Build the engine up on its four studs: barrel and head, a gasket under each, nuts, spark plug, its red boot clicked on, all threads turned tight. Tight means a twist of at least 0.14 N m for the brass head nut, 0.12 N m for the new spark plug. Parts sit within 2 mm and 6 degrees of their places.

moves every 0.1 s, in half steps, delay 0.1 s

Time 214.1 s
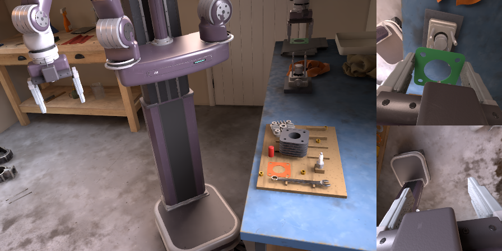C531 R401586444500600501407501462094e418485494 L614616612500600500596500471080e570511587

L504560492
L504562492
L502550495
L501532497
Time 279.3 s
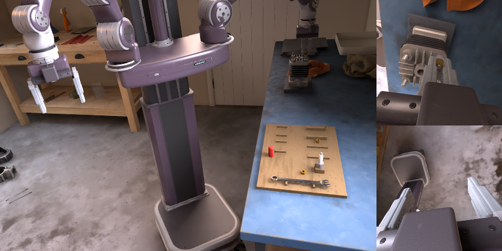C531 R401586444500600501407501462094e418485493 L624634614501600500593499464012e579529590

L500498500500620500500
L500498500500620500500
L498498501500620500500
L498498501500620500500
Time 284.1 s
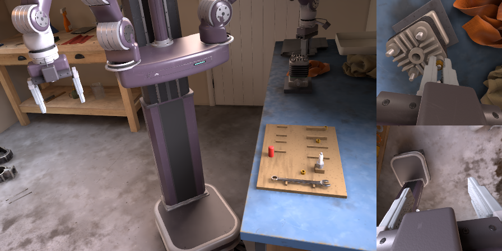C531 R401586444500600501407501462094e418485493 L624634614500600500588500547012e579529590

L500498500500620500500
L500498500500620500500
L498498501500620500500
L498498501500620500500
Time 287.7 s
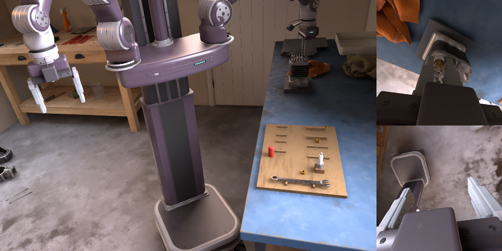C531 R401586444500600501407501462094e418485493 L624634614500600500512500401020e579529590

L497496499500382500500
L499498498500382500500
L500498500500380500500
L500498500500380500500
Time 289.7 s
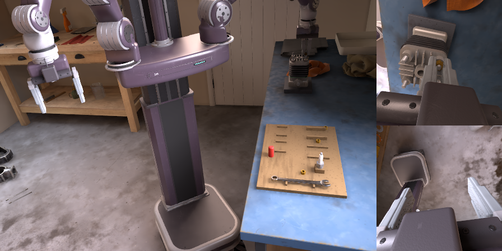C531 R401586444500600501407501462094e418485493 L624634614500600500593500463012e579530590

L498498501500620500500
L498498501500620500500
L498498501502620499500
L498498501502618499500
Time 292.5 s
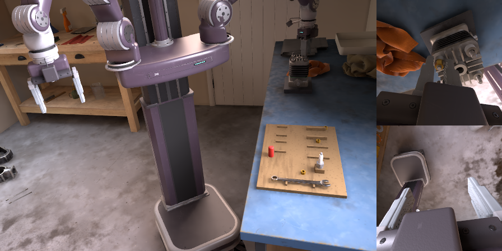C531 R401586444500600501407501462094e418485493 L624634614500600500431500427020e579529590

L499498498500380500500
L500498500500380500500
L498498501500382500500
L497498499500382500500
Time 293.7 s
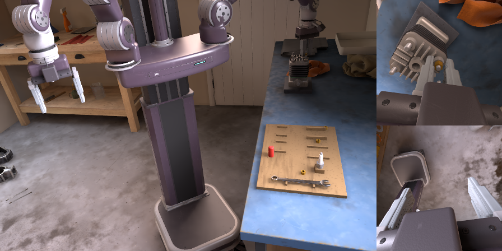C531 R401586444500600501407501462094e418485493 L624634614500600500596500529020e579530590

L497498499499382498500
L497498499500396500480
L497498499500476500500
L500498500500564500500
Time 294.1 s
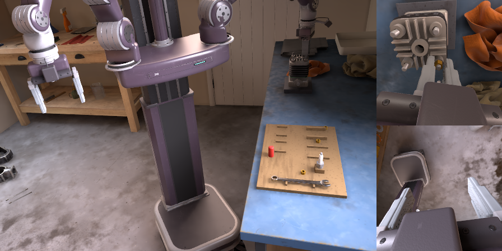C531 R401586444500600501407501462094e418485493 L624634614500600500543500590013e579529590

L500498500500610500500
L500498500500618500500
L500498500500618500500
L500498500500618500500
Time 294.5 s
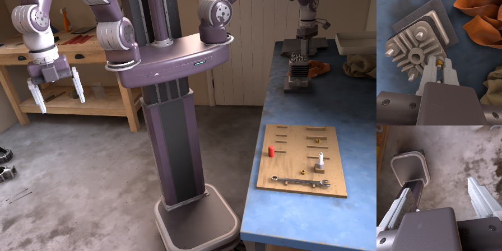C531 R401586444500600501407501462094e418485493 L624634614500600500588500548013e579530590

L500498500500618500500
L500498500500618500500
L498498501499618498500
L498498501499618498500
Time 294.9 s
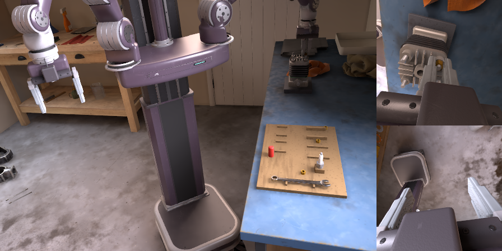C531 R401586444500600501407501462094e418485493 L624634614500600500594500465013e579530590

L498498501500618500500
L498498501500618500500
L498498501502618499500
L498498501502618499500
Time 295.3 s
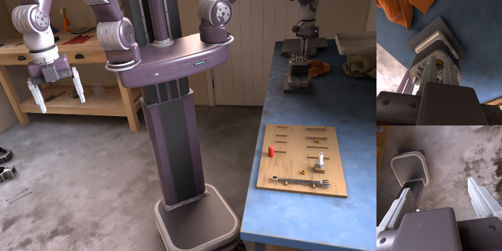C531 R401586444500600501407501462094e418485493 L624634614500600499535499406013e579530590

L498498501500618500500
L500498500500610500500
L498498501500570500500
hold
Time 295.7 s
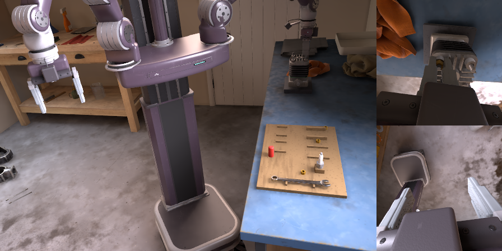C531 R401586444500600501407501462094e418485493 L624634614500600500453500412012e579530590

hold
hold
L498498501500542500500
L498498501500582500500
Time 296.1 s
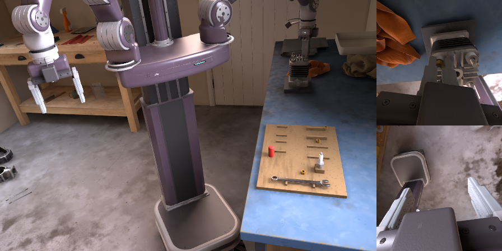C531 R401586444500600501407501462094e418485493 L624634614500600500444500417012e579530590

L498498501500600500500
L498498501502596499500
L500498500502562499500
L499498498500524500500
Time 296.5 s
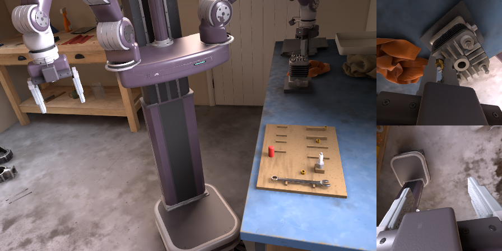C531 R401586444500600501407501462094e418485493 L624634614500600500406500466014e579530590

hold
hold
L499498498499502498510
L499498498499502498507
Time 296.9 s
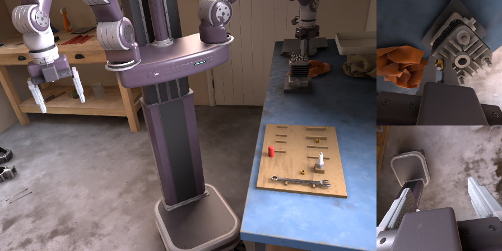C531 R401586444500600501407501462094e418485493 L624634614500600500403500476014e579530590

L497498499500500500500
L498498501
L500494500
L499468496
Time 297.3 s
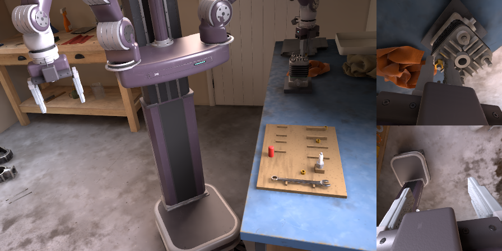C531 R401586444500600501407501462094e418485493 L624634614500600500403500477021e579530590

L493446486500492500513
Re500502500 L481452447500464500500e489438470
L468474403500436500500
L462494380500426500500
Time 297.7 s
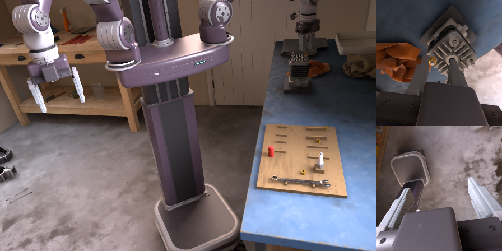C531 R401586444500600501407500462094e418485493 L621626607501600500408501460034e577522586

L460504374498428501500
L459510372498436501500
L460516374499446503500
L458520375499456503500
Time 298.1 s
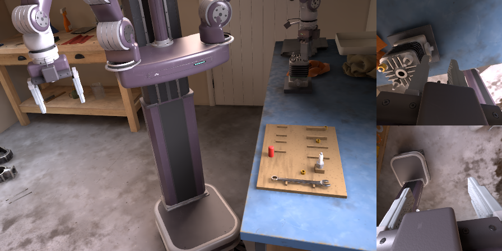C531 R401586444500600501407500462094e418485494 L613627581501600501438501422034e575513573

L459524377498464501500
L459526377498466501500
L461526376498466501500
L461526376498466501500
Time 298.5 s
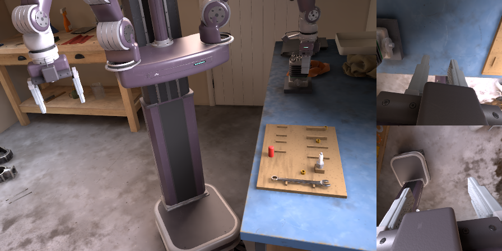C531 R401586444500600501407500462094e418485494 L605632556500600501461501408034e576511557

L461524376497468499500
L459524377497468499500
L459526377498466501500
L461526376498466501500
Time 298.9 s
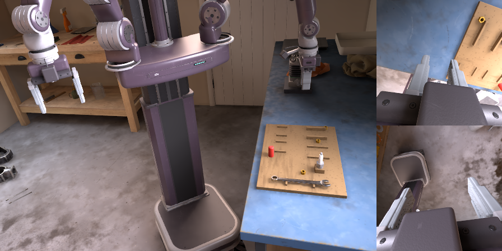C531 R401586443500600501407500462094e418485494 L596638530500600501485501401034e575514539

L461526376498468501500
L461526378498468501500
L461526378496466499500
L461526376496466499500
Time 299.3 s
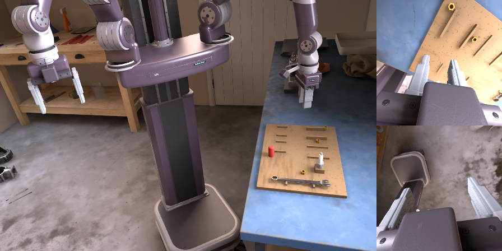C531 R401586443500600501407500462094e418485494 L588643504500600501509501400034e570519519

L461524376498466501500
L461524376498466501500
L461526376497468499500
L461526378497468499500
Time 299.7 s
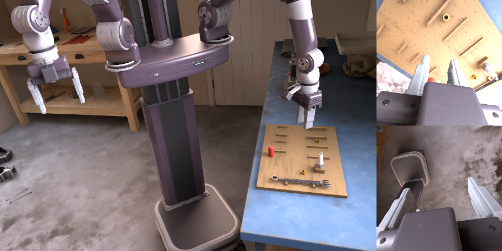C531 R401586443500600501407501462094e418485494 L580648478500600501533501406034e562527502

L464528379498466501500
L465538389498462501500
L471550404497458499500
L478554431496458499500
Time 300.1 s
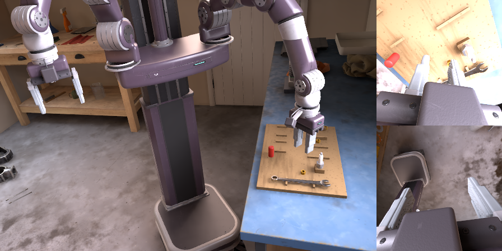C531 R401586443500600501407501462094e418485494 L572656454500600501556501417034e553539490

L487550456496464501500
L493532479498480501500
hold
hold
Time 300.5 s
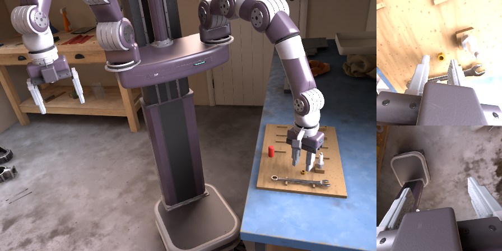C531 R401586443500600501407501462094e418485494 L569664446500600501572501430034e550552484

hold
hold
hold
L501500502
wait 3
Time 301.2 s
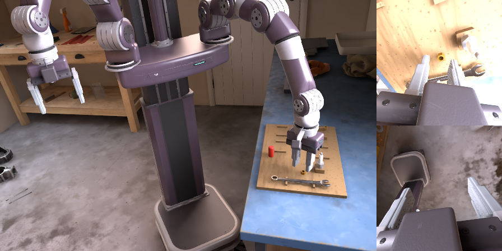C531 R401586443500600501407501462094e418485494 L569664446500600500572500430034e550552484

L505512502500508500490
L507526502500516500500
L504530501498514501500
L503524501
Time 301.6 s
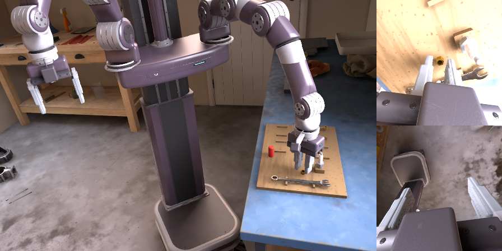C531 R401586443500600501407501462094e418485494 L570668446500600501567501425024e551555484

L501512502
hold
L500498500499500498500
L501498502499500498476
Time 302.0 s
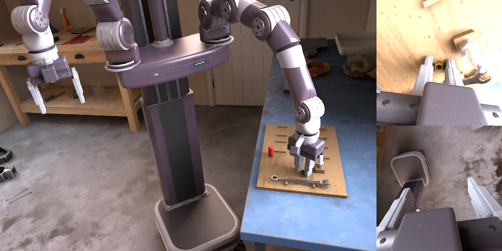C531 R401586443500600501407501462094e418485494 L570671446500600500566500425024e551558484

L501498502500500500500
hold
hold
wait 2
L499466503
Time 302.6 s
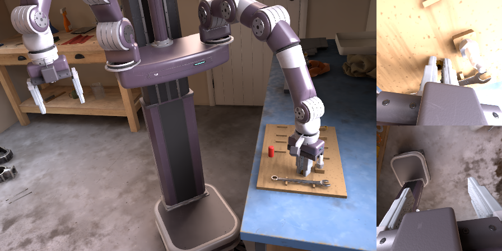C531 R401586443500600501407501462094e418485494 L570671446500600500566500425012e551558484

L501434508500498500500
L505412532500488500500
L512412564501474502500
L519430597503462501500
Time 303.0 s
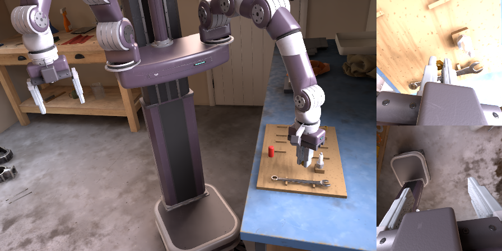C531 R401586443500600501407501462094e418485494 L571660448500600499568499427012e551546486

L523452621503452501500
L527466630502448499500
L527468632502446499500
L526468633503446501500
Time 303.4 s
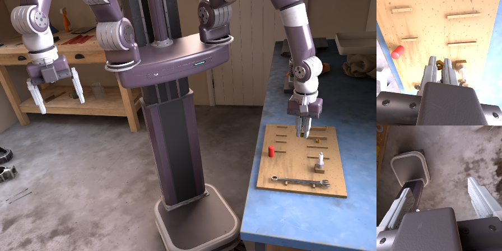C531 R401586443500600501407501462094e418485494 L576648470500600499588499452012e557529497

L524468634503446501500
L526468633502446499500
L526468633502444499500
L526468633503444501500
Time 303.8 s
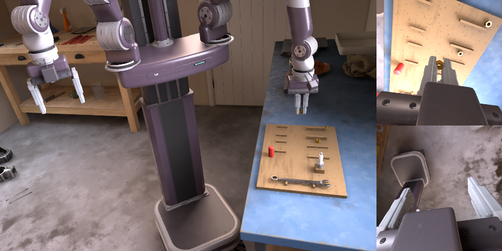C531 R401586443500600501407501462094e418485494 L582642497501600499599499489012e564518513

Re501500502 L526468633503446501500e527464590
L526468633503446501500e522466592
L525468631502446499500e512470595
L525468631502446499500
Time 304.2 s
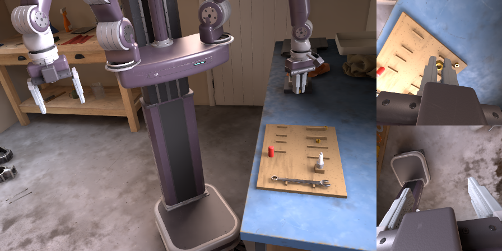C531 R401586443500600501407501462094e418485494 L588635525500600499596500528012e570511533

L526468633503446501500
L526468633503446501500
L526470633503444501500
L527474630504440499500
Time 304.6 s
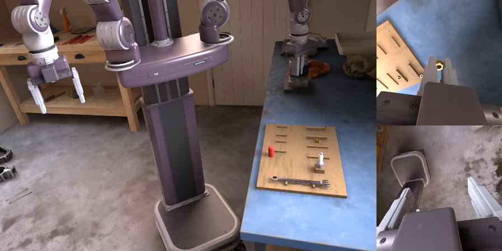C531 R401586444500600501407501462094e418485493 L594628552500600499578501563012e570506553

L526478629504434501500
L525488625503424501500
L523498621502414499500
L522506617502408499500
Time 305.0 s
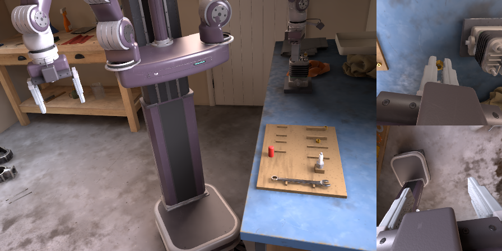C531 R401586444500600501407501462094e418485493 L600624578500600499540501592012e569505570

L523512613503412501500
L518520593503436501500
L513522567504466499500
L506516536504486499500
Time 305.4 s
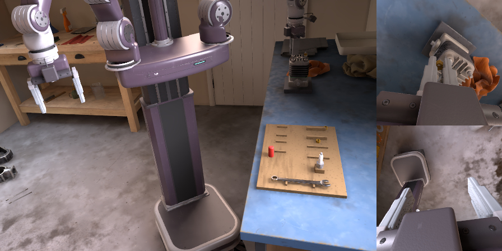C531 R401586444500600501407501462094e418485493 L605627600500600499483501598012e570512583

hold
hold
hold
L498498501
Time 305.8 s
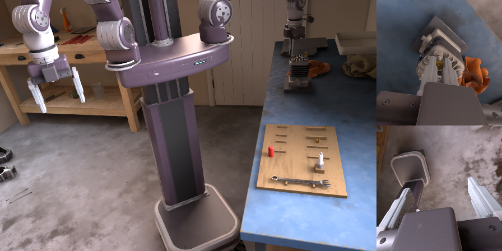C531 R401586444500600501407501462094e418485493 L606629605500600501477500597012e571515585

hold
hold
hold
hold
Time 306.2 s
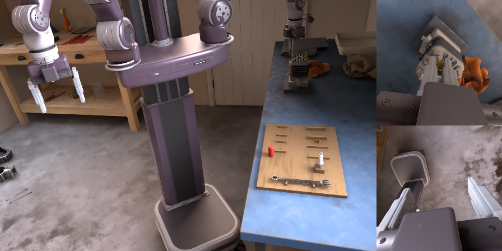C531 R401586444500600501407501462094e418485493 L606629605500600501477500597012e571515586

L497500499
L497504499
L497510499
L499514498
L499516498
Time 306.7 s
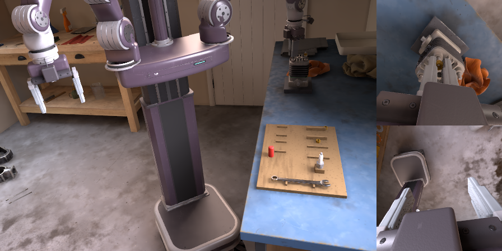C531 R401586444500600501407501462094e418485493 L606631605500600501477500597012e571515586

L498516501500500500500
L498508501
L498502501
hold
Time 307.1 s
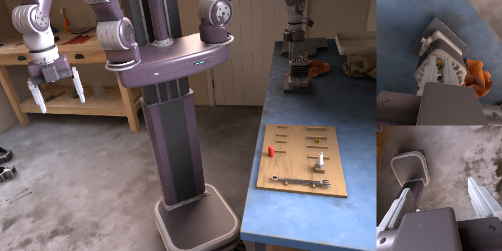C531 R401586444500600501407501462094e418485493 L606633605500600500477500597012e572517586

hold
L498498501500550500500
L498498501500598500500
L498498501500620500500
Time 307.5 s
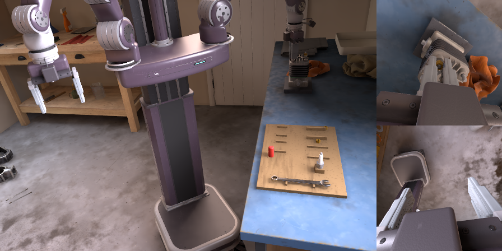C531 R401586444500600501407501462094e418485493 L606633605500600500500500600012e573517586

L498498501500622500500
L498498501500620500500
L498498501500620500500
L498498501500622500500
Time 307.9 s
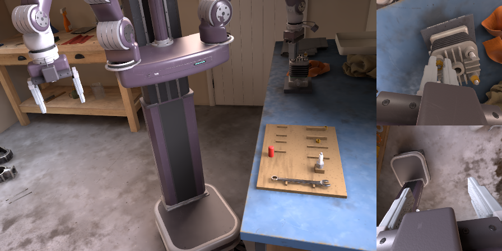C531 R401586444500600501407501462094e418485493 L606633605500600500577500564012e572517586

L498498501500622500500
L498498501500622500500
L498498501500622500500
L498498501500622500500
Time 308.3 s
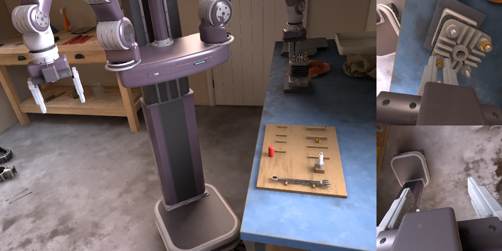C531 R401586444500600501407501462094e418485493 L606633605501600500598499480012e572518586

L498498501500620500500
L498498501500620500500
L498498501500622500500
L498498501500622500500
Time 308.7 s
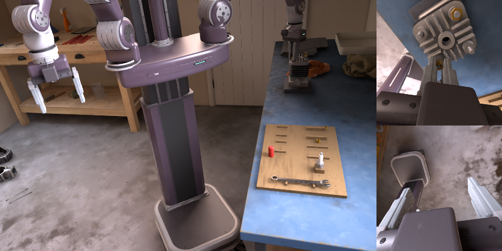C531 R401586444500600501407501462094e418485493 L606633605501600500547500412012e572518586

L498498501500622500500
L498498501500622500500
L498498501500622500500
L498498501500622500500
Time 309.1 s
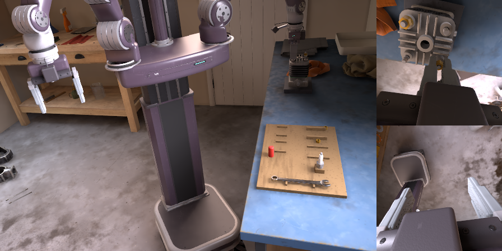C531 R401586444500600501407501462094e418485493 L606633605500600500461500408012e572518586

L498498501500622500500
L498498501500620500500
L498498501500620500500
L498498501500622500500
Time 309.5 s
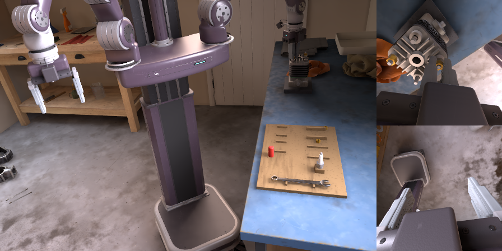C531 R401586444500600501407501462094e418485493 L606633605500600500404500471012e572518586

L498498501500622500500
L498498501500622500500
L498498501499614498500
L498498501499572498500
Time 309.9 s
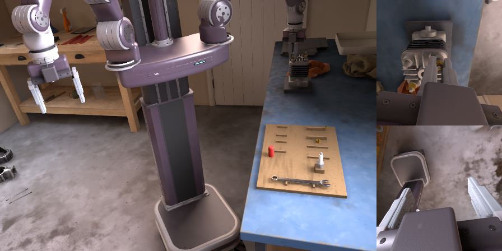C531 R401586444500600501407501462094e418485493 L606633605500600500417500556012e572518586

L498498501500528500500
hold
hold
L498498501500450500510
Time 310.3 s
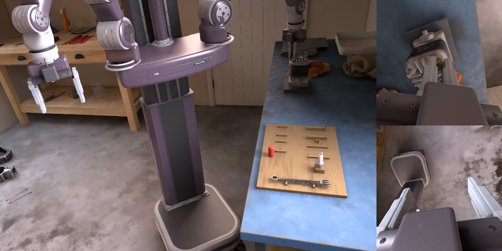C531 R401586444500600501407501462094e418485493 L606633605500600500432500573012e572518586

L498498501502402499508
L498498501502382499500
Re500502500 L500498500500380500500e506496504
L500498500500380500500
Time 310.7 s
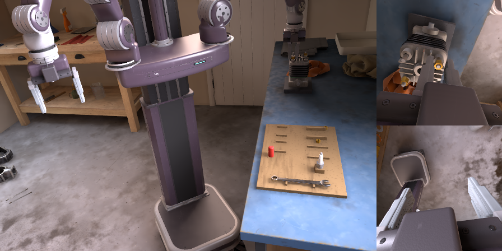C531 R401586444500600501407501462094e418485493 L606633605501600500401501515020e572518586

L497500499500380500500
L499498498500380500500
L500498500500380500500
L500498500500380500500
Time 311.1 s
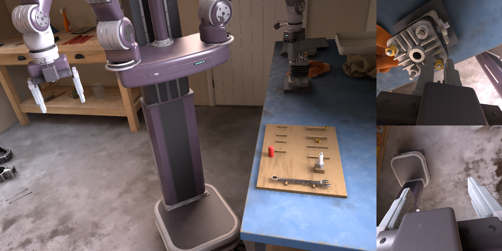C531 R401586444500600501407501462094e418485494 L606633605500600500425500434020e573517587

L497498499500380500500
L497498499500380500500
L497500499498382501500
L498500501498382501500
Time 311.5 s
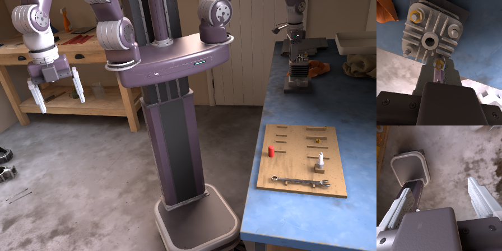C531 R401586444500600501407501462094e418485494 L606633605500600500503500400020e573518586

L498498501500380500500
L499498498500380500500
L499498498500380500500
L497498499500380500500
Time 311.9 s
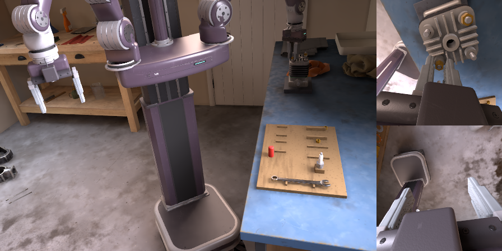C531 R401586444500600501407501462094e418485494 L606633605500600500578500438020e573518587

L497498499500380500500
L500498500500380500500
L500498500500380500500
L499498498500380500500
